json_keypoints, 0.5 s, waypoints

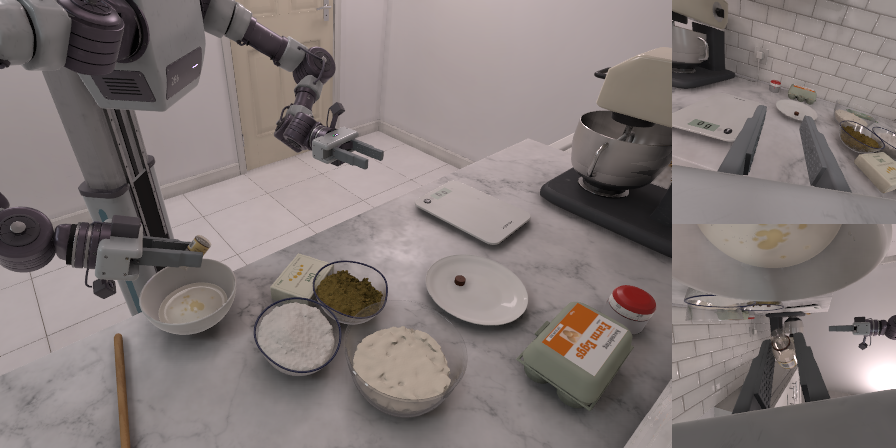R 300 -415 127, 84 41 -36, -50 85 -20, 25. L 552 -66 133, 82 -58 0, -58 -82 0, 44. Camera 564 -879 542, -9 81 -58, 99 12 1
{"right": {"points": [199.5, -464.4, 169.4, 311.5, -434.4, 131.0, 289.1, -396.2, 122.2]}, "left": {"points": [454.1, 2.9, 133.6, 533.7, -92.5, 133.3, 570.7, -39.9, 133.5]}}

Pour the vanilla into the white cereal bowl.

{"right": {"points": [185.1, -449.8, 174.9, 295.2, -404.7, 149.0, 275.9, -396.6, 113.7]}, "left": {"points": [453.9, 3.1, 133.5, 533.6, -92.2, 133.6, 570.6, -39.6, 133.8]}}
